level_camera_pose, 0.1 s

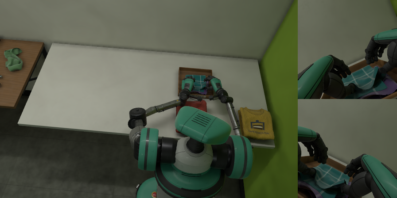R 427 1403 1111, -38 73 57, -6 -63 77, 25, tips 15 27 124, 21 66 125, 4 67 125, -13 67 121, -28 69 109. L 335 1401 1103, 37 73 57, -7 64 -77, 24, tips 15 -27 124, 21 -66 125, 4 -66 125, -12 -67 122, -28 -69 110. Base. Camera 2262, 2 82 57, 100 -2 0
R607851528462573557494437577025t500500500i500500500m500500500r500500500l500500500 L584850526537573557493564423024t500500500i500500500m500500500r500500500l500500500 B500500500

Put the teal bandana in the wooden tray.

R607849525462573557495437577025t500499500r501500500 L584849523537573557493564423025t500500499
